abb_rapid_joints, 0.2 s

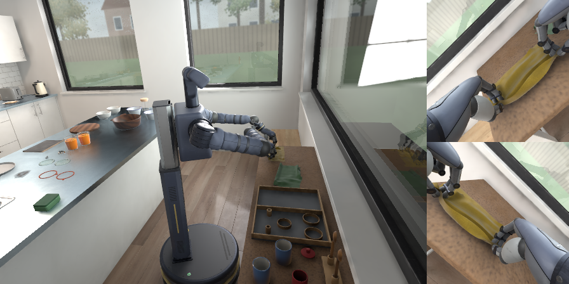R joints 69 -5 -93 83 25 -95 101, 530 116 21, 14 -3 -99, 97 -21 14, 0, tips 16 43 122, 23 56 124, 6 57 124, -10 43 57, -22 42 52. L joints 45 57 -53 91 73 -44 -9, 603 288 20, 11 -7 -99, -84 53 -13, 0, tips 15 -42 123, 23 -57 124, 6 -56 124, -10 -42 57, -22 -41 52. Torso joints 647. Base. Camera -25 -1355 768, 12 92 -37, 99 -15 -7
T_ROB_R: MoveAbsJ [68.6,-4.5,-93.1,83.1,24.8,-95.4,100.8], vmax, fine, tool0;
T_ROB_R: g_MoveTo 0.0;
T_ROB_R: Set_thumb [16.0,42.7,122.2];
T_ROB_R: Set_index [22.9,56.0,124.3];
T_ROB_R: Set_middle [6.0,56.5,123.8];
T_ROB_R: Set_ring [-9.8,42.9,56.5];
T_ROB_R: Set_little [-21.9,41.6,51.6];
T_ROB_L: MoveAbsJ [45.0,56.6,-52.5,90.5,73.3,-43.7,-8.6], vmax, fine, tool0;
T_ROB_L: g_MoveTo 0.0;
T_ROB_L: Set_thumb [15.5,-42.2,122.7];
T_ROB_L: Set_index [23.2,-56.7,124.4];
T_ROB_L: Set_middle [6.3,-55.8,124.4];
T_ROB_L: Set_ring [-9.9,-42.5,56.6];
T_ROB_L: Set_little [-21.8,-41.5,51.7];
Set_torso [647.4];
Set_base [0.0,0.0,0.0];

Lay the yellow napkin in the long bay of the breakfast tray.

T_ROB_R: MoveAbsJ [69.5,-4.3,-91.9,84.4,25.6,-96.8,100.0], vmax, fine, tool0;
T_ROB_R: Set_thumb [16.1,46.7,120.9];
T_ROB_R: Set_index [22.4,53.0,123.3];
T_ROB_R: Set_middle [5.9,55.1,123.1];
T_ROB_R: Set_ring [-9.9,43.1,56.2];
T_ROB_R: Set_little [-21.8,41.5,50.9];
T_ROB_L: MoveAbsJ [46.0,57.1,-52.1,91.4,73.6,-45.2,-8.0], vmax, fine, tool0;
T_ROB_L: Set_thumb [15.8,-47.8,121.0];
T_ROB_L: Set_index [22.5,-52.0,123.9];
T_ROB_L: Set_middle [6.1,-52.8,123.0];
T_ROB_L: Set_ring [-9.9,-43.4,56.0];
T_ROB_L: Set_little [-21.5,-41.5,51.6];
Set_base [0.1,0.0,0.0];
